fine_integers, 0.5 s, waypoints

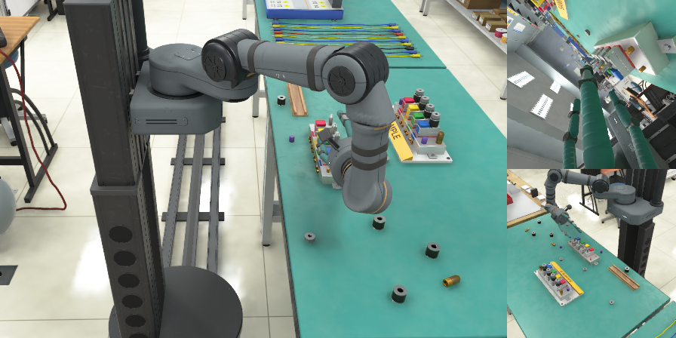R 439 -44 124, 2 99 -15, -2 -15 -99, 78. Base. Camera 165 -1079 759, 5 81 -58, 100 -5 3
43915,-4428,12391,-17236,312,-24,7774,0,0,0

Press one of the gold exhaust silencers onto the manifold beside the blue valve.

44464,-4724,12808,-17820,414,-51,3773,1,11,0
